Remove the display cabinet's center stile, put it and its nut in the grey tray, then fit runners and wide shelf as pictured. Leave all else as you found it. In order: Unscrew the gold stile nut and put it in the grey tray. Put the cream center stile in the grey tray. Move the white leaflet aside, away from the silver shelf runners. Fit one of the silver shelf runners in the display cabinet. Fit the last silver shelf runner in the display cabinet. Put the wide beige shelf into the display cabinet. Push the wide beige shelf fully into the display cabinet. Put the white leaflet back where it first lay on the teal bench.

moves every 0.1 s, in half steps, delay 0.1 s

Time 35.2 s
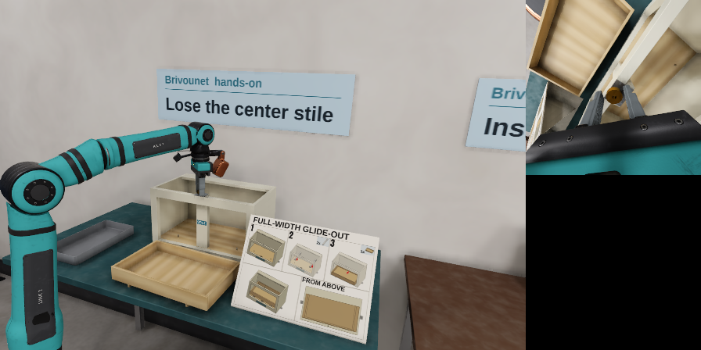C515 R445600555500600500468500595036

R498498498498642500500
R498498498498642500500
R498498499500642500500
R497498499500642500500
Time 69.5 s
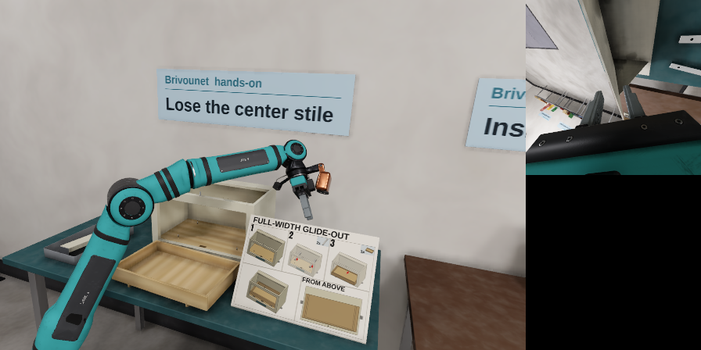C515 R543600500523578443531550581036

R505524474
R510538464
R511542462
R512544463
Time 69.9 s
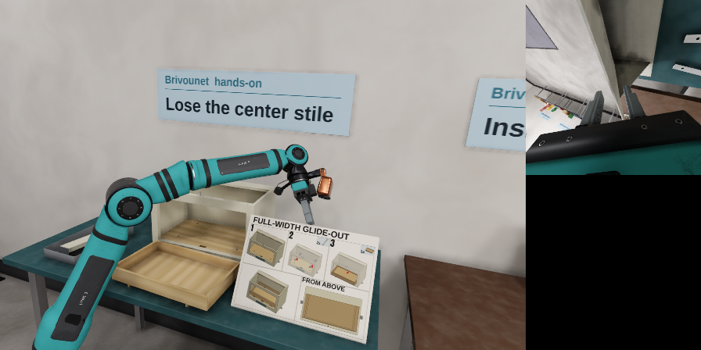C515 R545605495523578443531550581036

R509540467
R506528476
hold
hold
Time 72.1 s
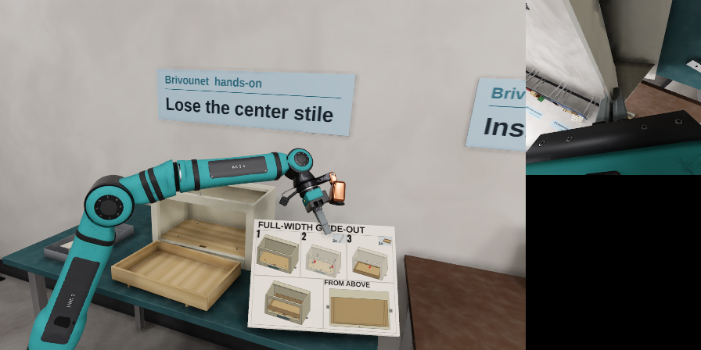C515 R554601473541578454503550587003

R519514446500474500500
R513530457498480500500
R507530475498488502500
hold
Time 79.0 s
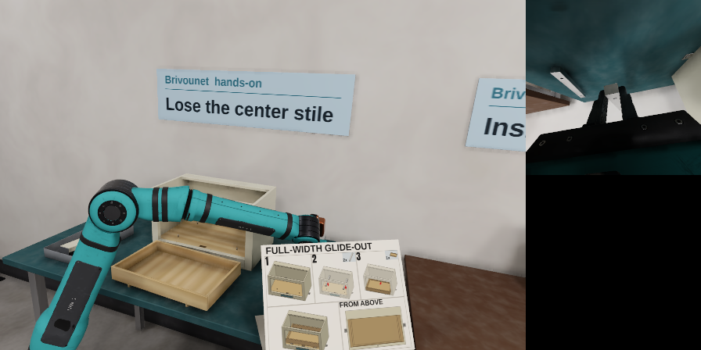C515 R552644521526572564407501537022

R395414454502504495500
R394414453503504497500
R394414454503504497500
R393416454503504497500
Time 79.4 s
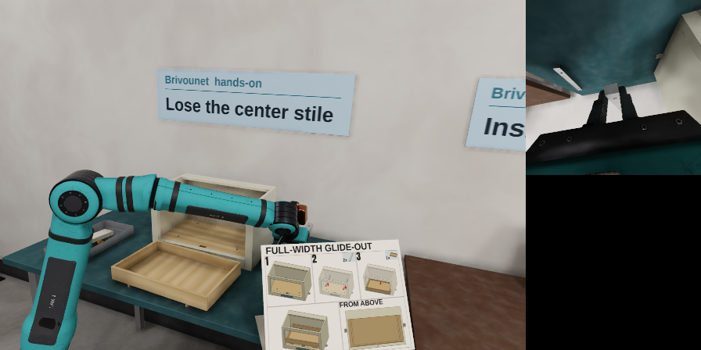C515 R534631513530571564408503540022

R394416457503504497500
R395416455503504497500
R393418452503506497500
R392422448
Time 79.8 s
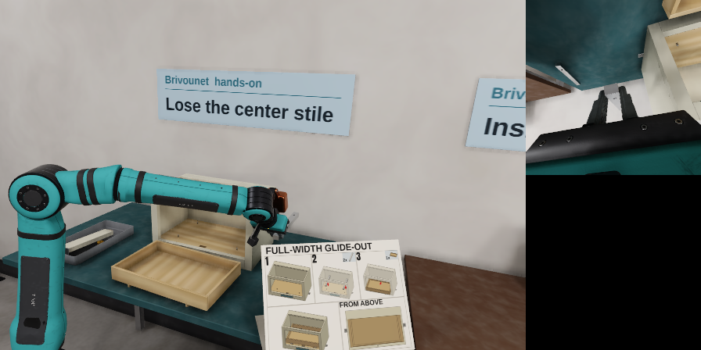C515 R515616505533570564410504542022

R391434441502506499500
R388448434500506500500
R389468423499506503500
R387486418497506504500
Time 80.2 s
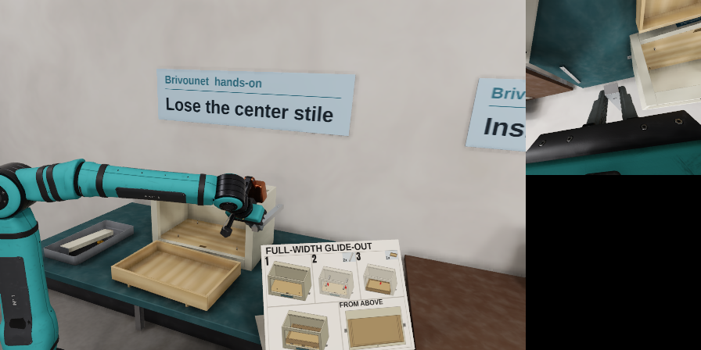C515 R499607496535570563411504545022

R387510421496506506500
R386532433497504506500
R391558461498498505500
R397582486499494503500
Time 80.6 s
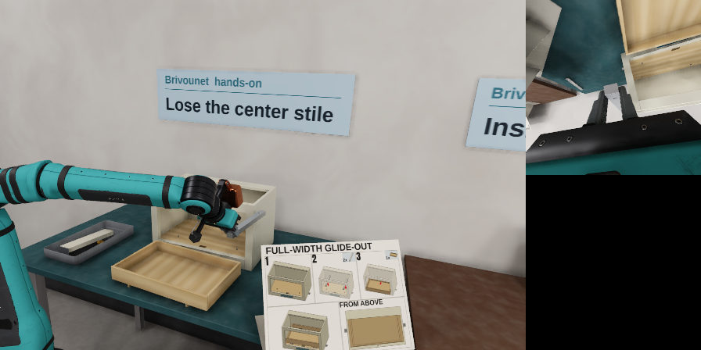C515 R480609484535572560412502548022

R406598512499490503500
R415606527501490502500
R422608537501488502500
R428608544503488501500
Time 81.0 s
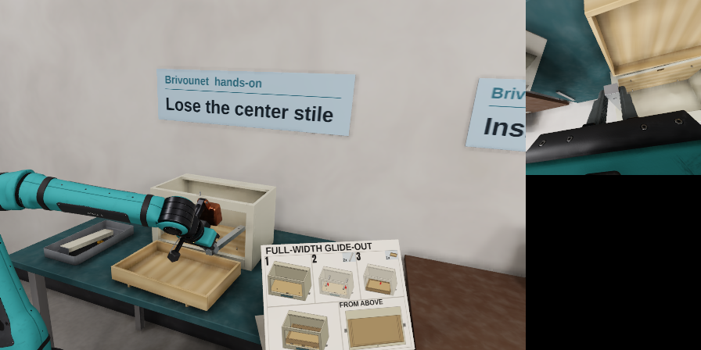C515 R465626486531573561410501543022

R443602562503488501500
R460590582503490501500
R489568602
R514548618
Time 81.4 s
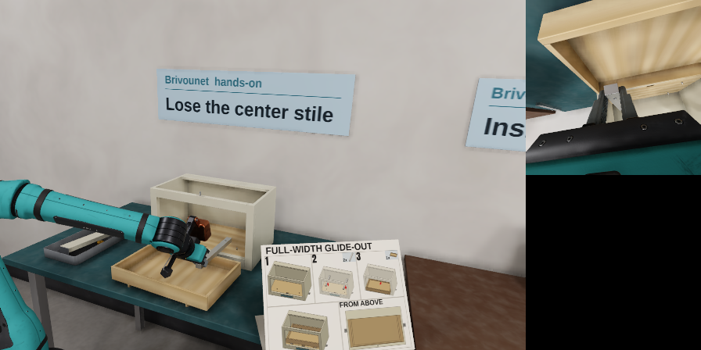C515 R456644499526573563407501537022

R533526625
R543516629
R547510630
R549510627
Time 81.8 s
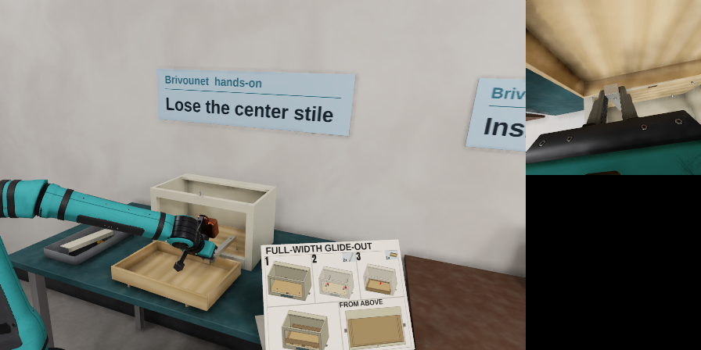C515 R461649518525573563407500537022

R544508616
R538508601
R533508588
R530508574
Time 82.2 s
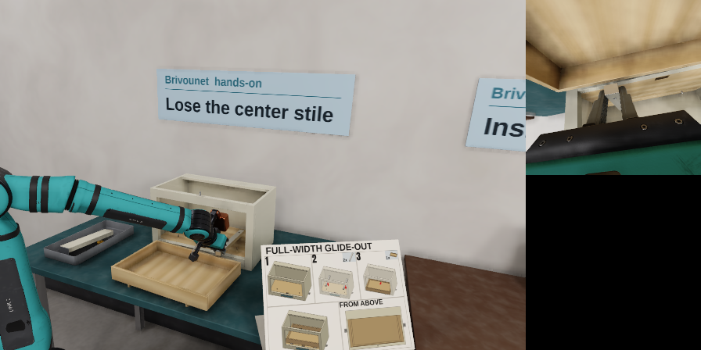C515 R469652539525573563407500537022

R520504550
hold
hold
hold
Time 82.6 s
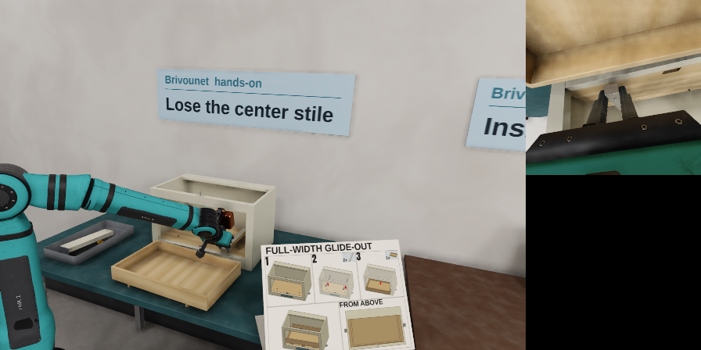C515 R471653545525573563407500537022

hold
hold
R512498508502498499500
R524498518
R536498525
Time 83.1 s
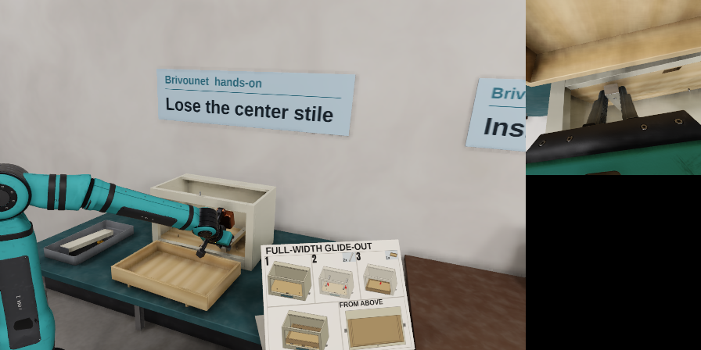C515 R473653546525573564407500536022

R537498529
R536496527
R533498526502498499500
R524498517
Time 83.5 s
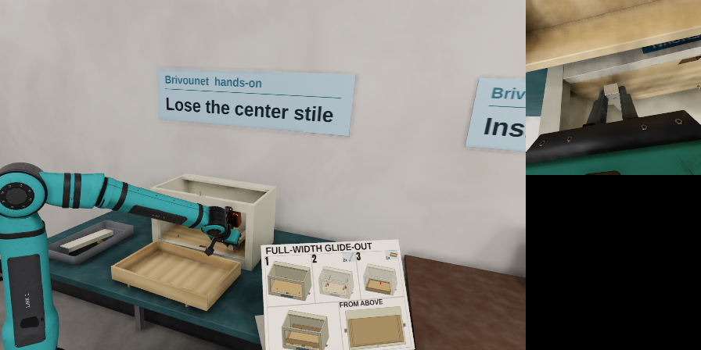C515 R480653551524573564407500536022

R512496508
hold
hold
hold
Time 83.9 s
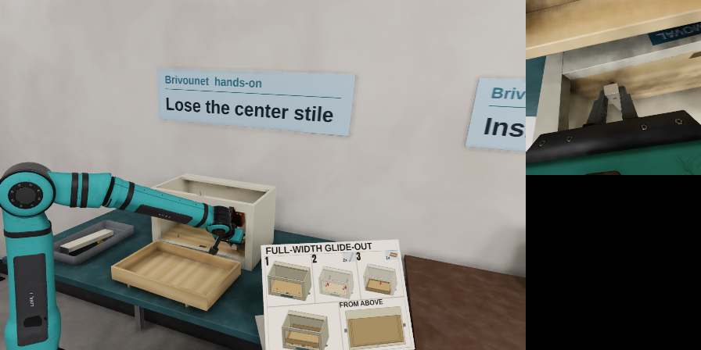C515 R481653552524573564406500535022

R497498499
R497500497500502500500
R497504497
R497510497
R497516499
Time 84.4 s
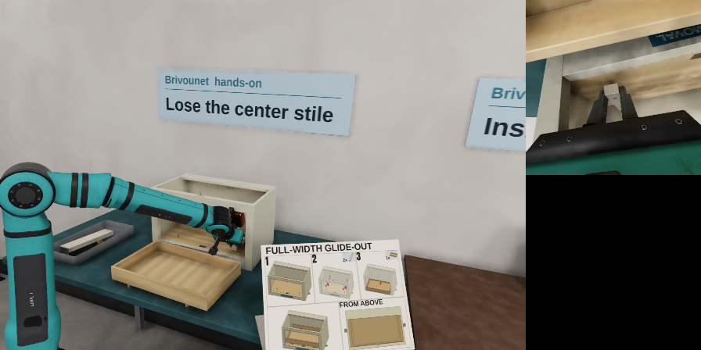C515 R481654552524573563407500536022

R497520499
R497514499
hold
hold
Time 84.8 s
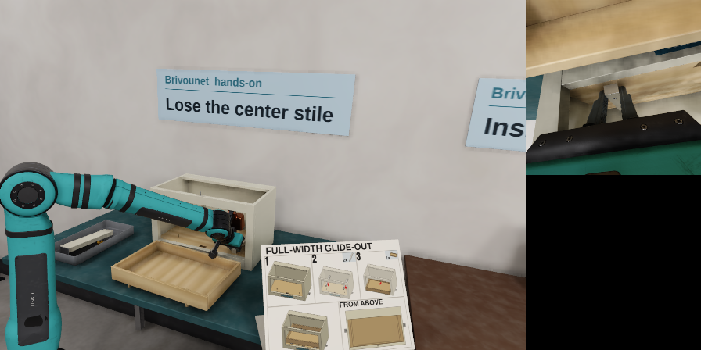C515 R481657552524573564407500536022

R499500498
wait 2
R497500499500500500515
R497500499500500500512
hold
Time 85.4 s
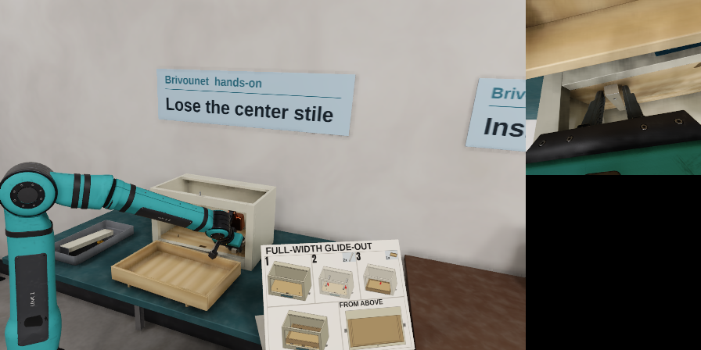C515 R481658552524573564407500536034

hold
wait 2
R487484473
R476470443
R458460407
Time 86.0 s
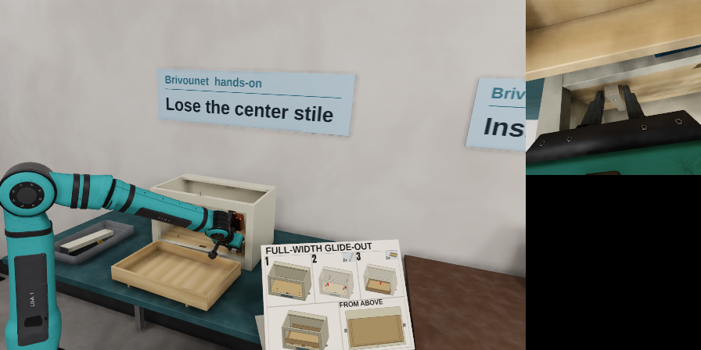C515 R480657550524573564407500536034

R455462389500500500506
R487468389
R534474399500502500500
R584478425
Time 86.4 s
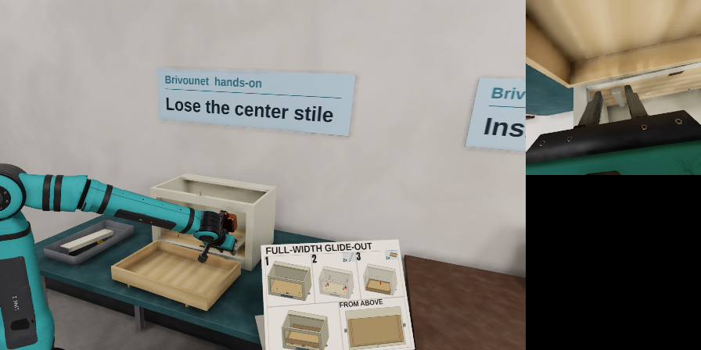C515 R477650531525573564407500536040

R616484446500504500500
R633486461
R639488466499504498500
R639488470499504498500
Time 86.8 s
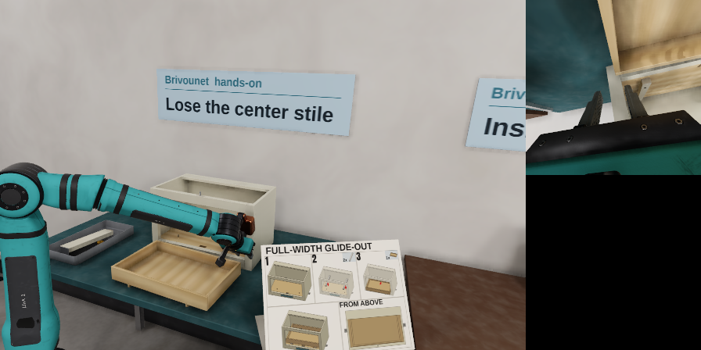C515 R494648524525573564407500537040

R638488474499506498500
R641488479500506500500
R639488480500508500500
R641488483500508500500
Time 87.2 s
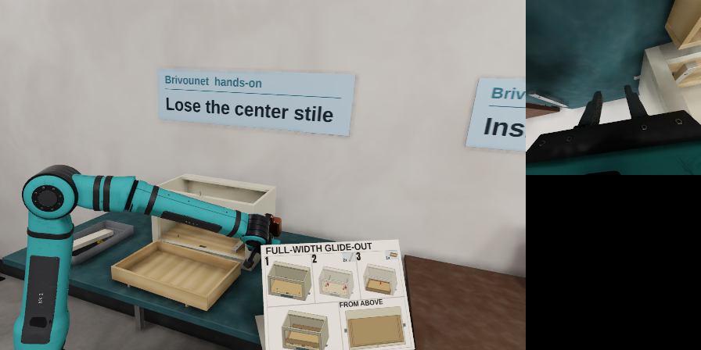C515 R518647520527573563408500540040

R639488487499510498500
R640488489497510499500
R640488492497510499500
R641488493498510501500
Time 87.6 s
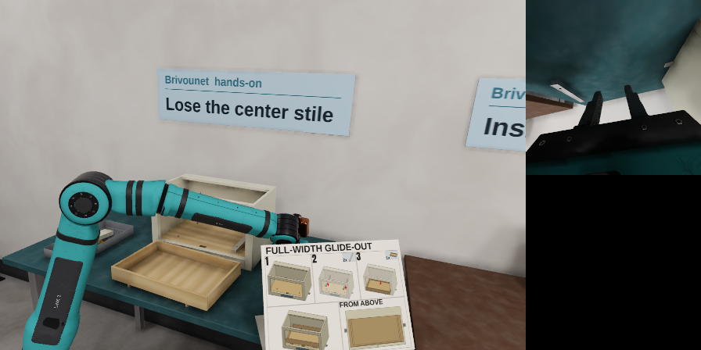C515 R542645518530574560410500545040

R640490494498512501500
R641490494498512501500
R639492493497512499500
R636506492497510499500
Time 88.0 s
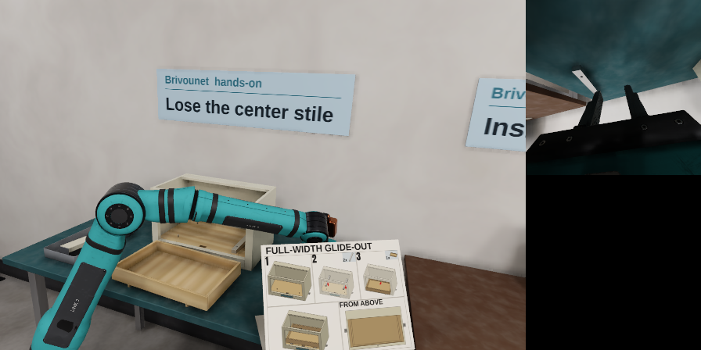C515 R566644517532575557413499550040

R624524494497510499500
R591552496
R553568498
R519556497
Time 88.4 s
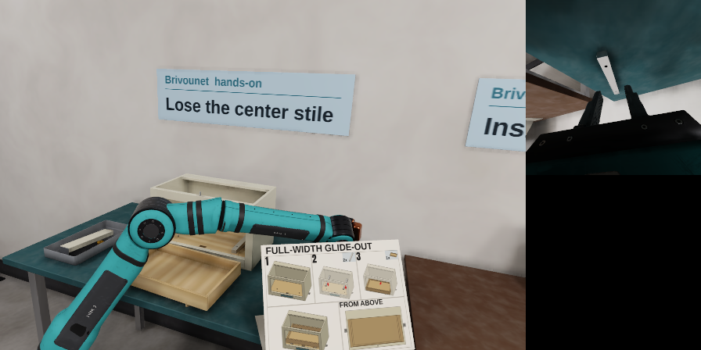C515 R586650516535576554416500554040

hold
hold
R497498499
hold
hold
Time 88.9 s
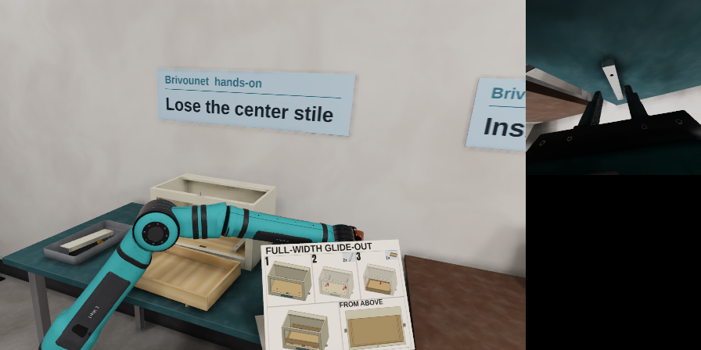C515 R587655516535576554416500554040

R497522499
R498548501
R498568501501500502500
R500566500
R499544498
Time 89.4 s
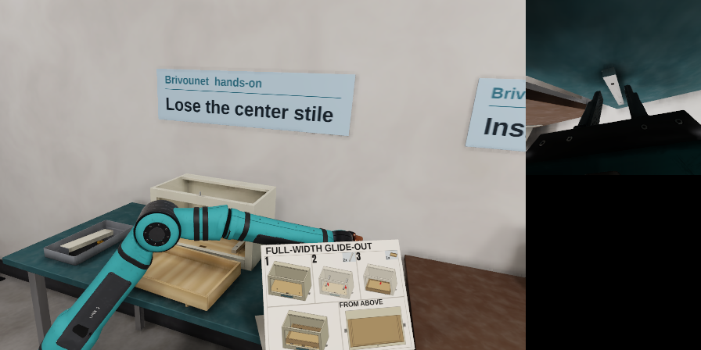C515 R587662516535576554416500554040

hold
hold
R496498498500500500460
hold
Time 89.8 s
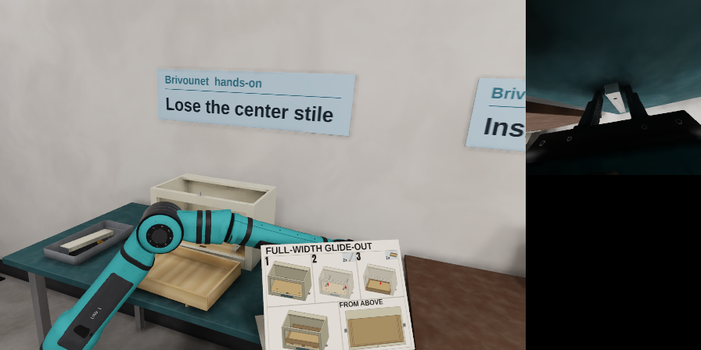C515 R587668516535576555416499554040

hold
hold
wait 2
R497464499
R494430499
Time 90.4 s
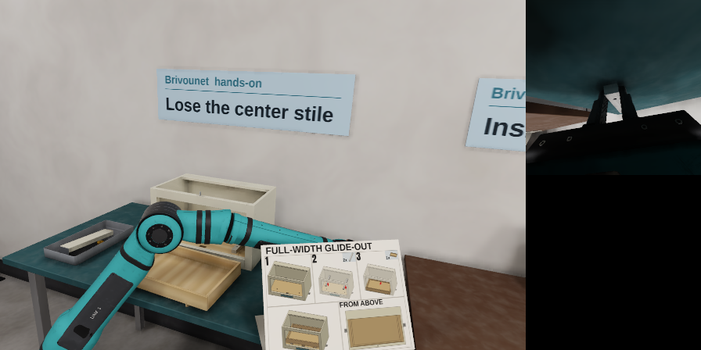C515 R587668516535576555416499554022

R477394498501502497500
R453382497503504493500
R423390495502504489500
R400404494503506486500
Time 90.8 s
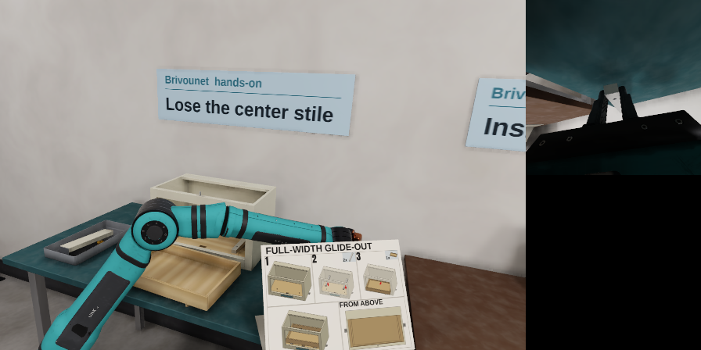C515 R585655516536576554417500555022

R386418492503506486500
R381422492503506486500
R378424490501504487500
R378424491501504487500
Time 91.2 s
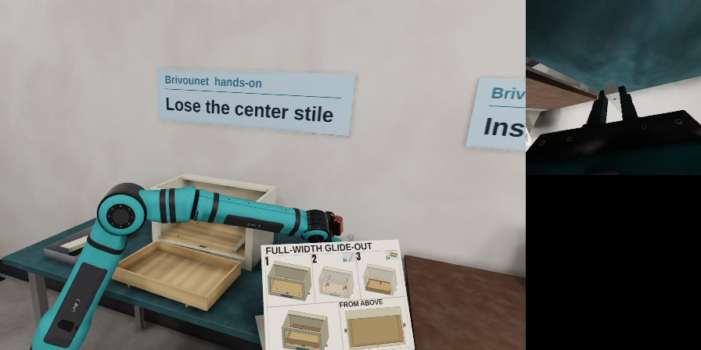C515 R567641515543573553419506558022

R378424492501506487500
R378424493501506487500
R378424494502506486500
R378424493502506486500
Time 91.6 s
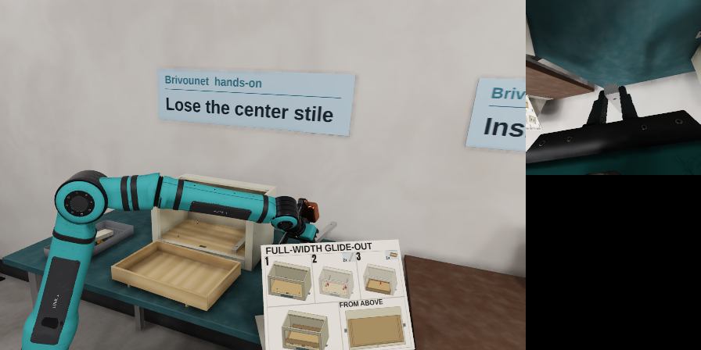C515 R545627514551569551422513561022

R380424493503506488500
R378424493501506489500
R379426491503504487500
R376428490502504487500
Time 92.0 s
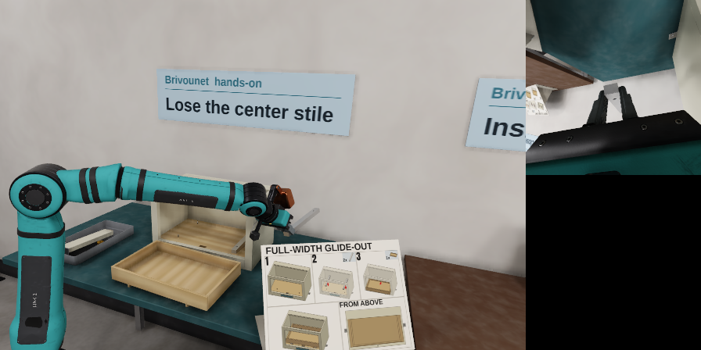C515 R525615513558565550425518564022

R375434486502504487500
R372442484501502489500
R368452478502500490500
R365462476503498492500
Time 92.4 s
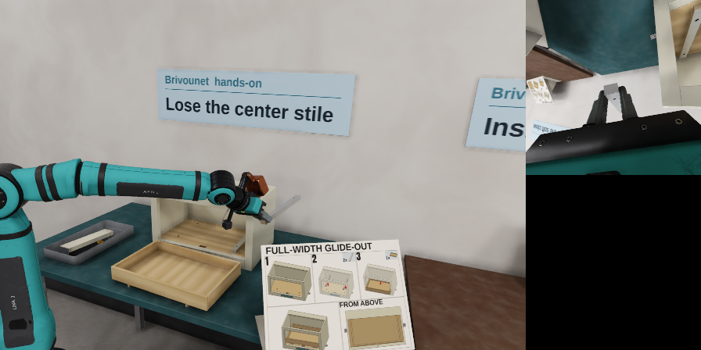C515 R507606511562561549428522565022

R363472470505498493500
R363484468503496494500
R363496462504494496500
R365506460504492496500
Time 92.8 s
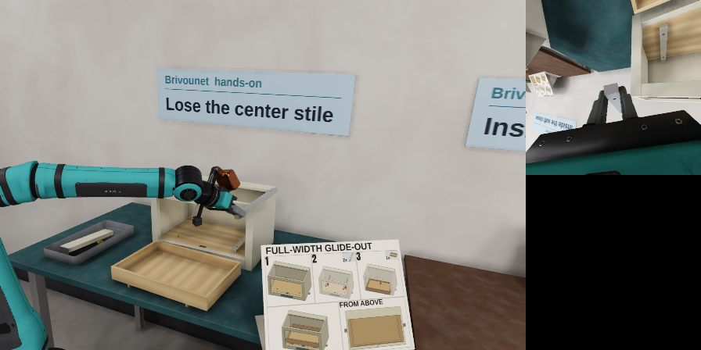C515 R484601507564558550428524565022

R367518458504492499500
R367526459503490500500
R368536465503488503500
R368544472502488506500
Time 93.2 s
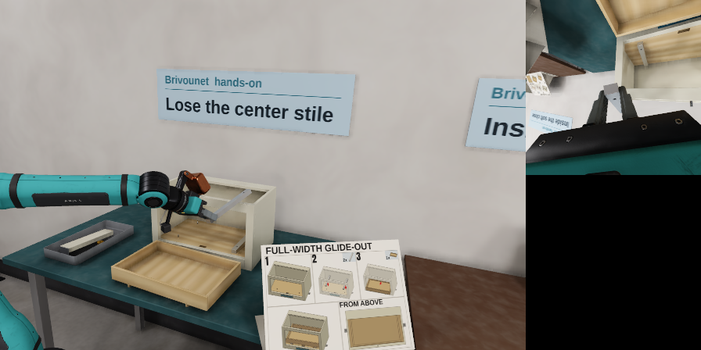C515 R461604500563556554425524562022

R371554482500486510500
R372564494500486513500
R379572507497484517500
R382580519496484519500
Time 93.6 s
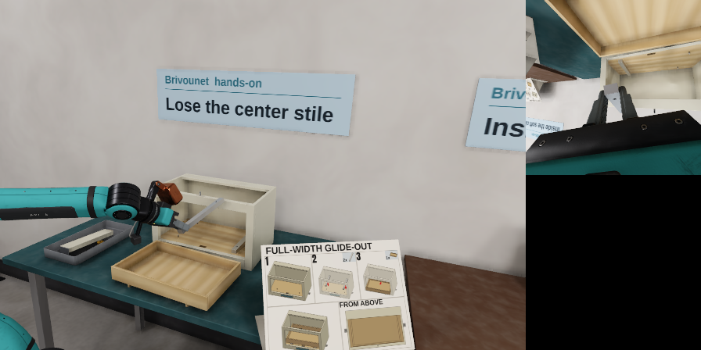C515 R439613497556559559419520556022

R388586530494482520500
R395590539493482523500
R402592550492482526500
R409592559493482524500
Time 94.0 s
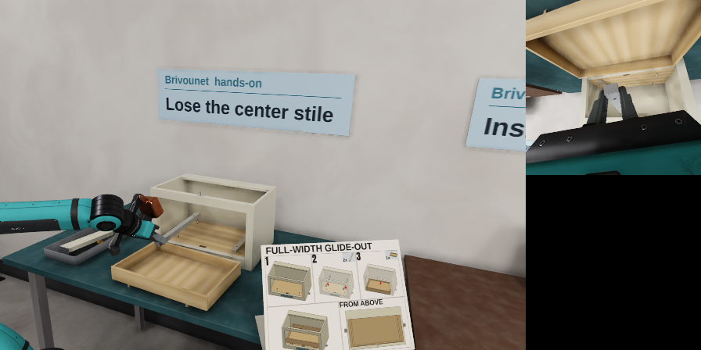C515 R420627501543566561413513547022

R426584571494484523500
R446574583496486520500
R475560601496490515500
R502544618498492510500
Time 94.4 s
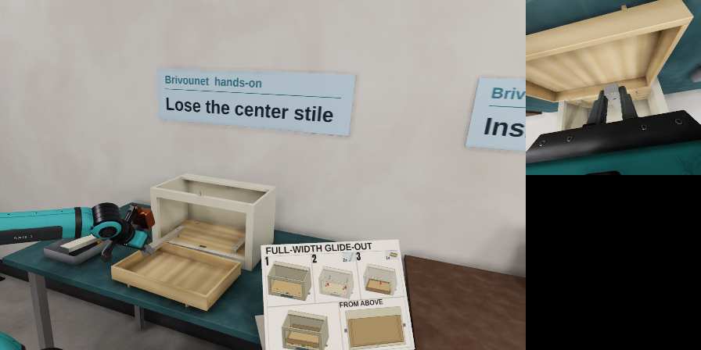C515 R406643514527575561408502538022

R527530629
R540520635
R548514636
R550512635503500501500
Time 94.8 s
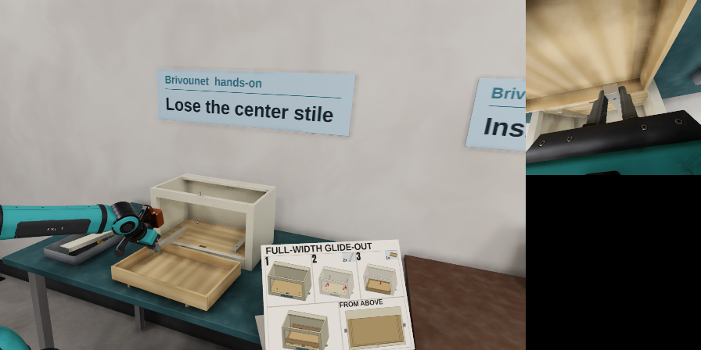C515 R408648532523577560407500536022

R548510625
R542512610
R536512593
R533512581
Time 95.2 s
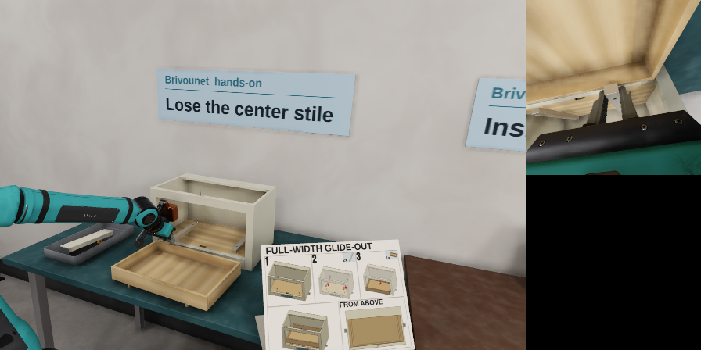C515 R416651553522577560407499536022

R523510560
R514504535
hold
hold
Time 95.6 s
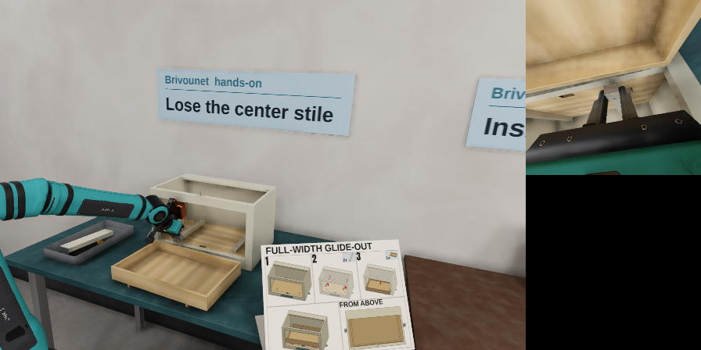C515 R421654565522577560407499536022

hold
hold
R493496516
R486496531504500499500
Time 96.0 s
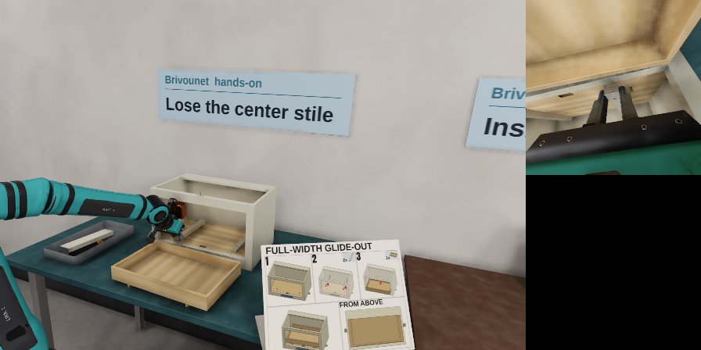C515 R421653565522576560407499536022

R481496546
R478498549503500497500
R478498549
R479498547
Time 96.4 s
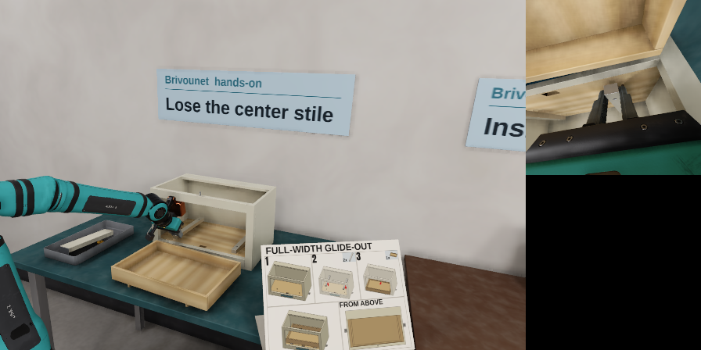C515 R418653572523576561407500536022

R484496532
hold
hold
hold
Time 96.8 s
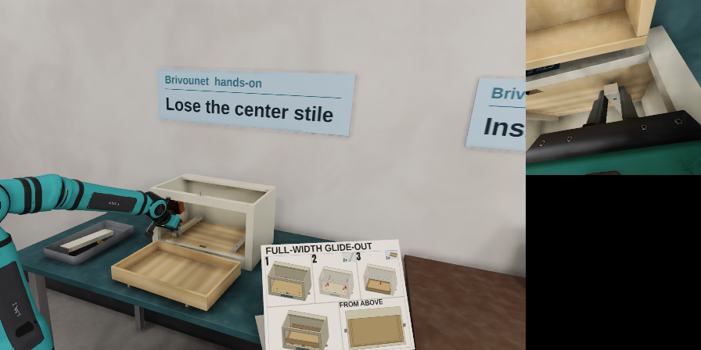C515 R416654577524576561407500536022

hold
R499498498
R499502498
R499506498
R500512500
R500518500
